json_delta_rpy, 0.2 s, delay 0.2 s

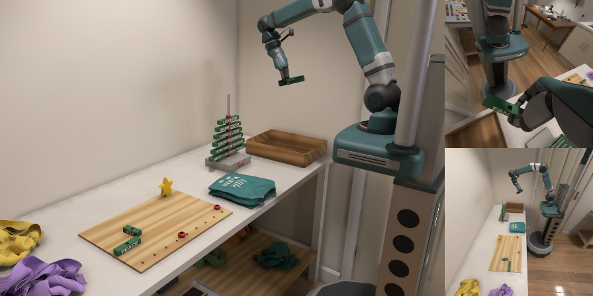R 463 -94 1137, -9 -48 -87, -57 74 -35, 8, tips 16 31 124, 16 61 125, 7 45 62. Base. Camera -277 1249 1371, 59 -73 -33, -78 -63 0

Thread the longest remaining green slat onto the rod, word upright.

{"arm": {"position": {"x": 20.6, "y": 11.5, "z": -1.1}, "rotation": {"roll": -3.3, "pitch": -6.9, "yaw": -13.8}, "grip": 0.00}}
